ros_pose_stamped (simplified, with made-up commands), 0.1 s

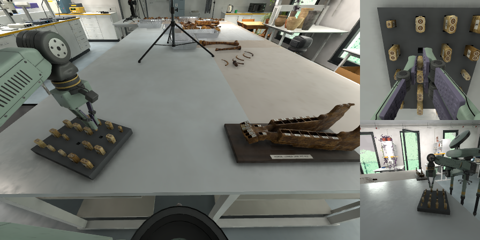R 588 313 116, 1 0 -100, -93 36 0, 9. Base. Head -1 43. Camera 239 -1 451, 73 -1 -68, -1 -100 0
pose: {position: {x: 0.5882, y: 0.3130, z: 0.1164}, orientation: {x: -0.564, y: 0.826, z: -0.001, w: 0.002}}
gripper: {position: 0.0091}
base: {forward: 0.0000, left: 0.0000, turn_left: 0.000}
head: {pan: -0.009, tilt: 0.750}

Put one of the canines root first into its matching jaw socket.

pose: {position: {x: 0.5882, y: 0.3110, z: 0.1164}, orientation: {x: -0.564, y: 0.826, z: 0.000, w: 0.002}}
gripper: {position: 0.0065}
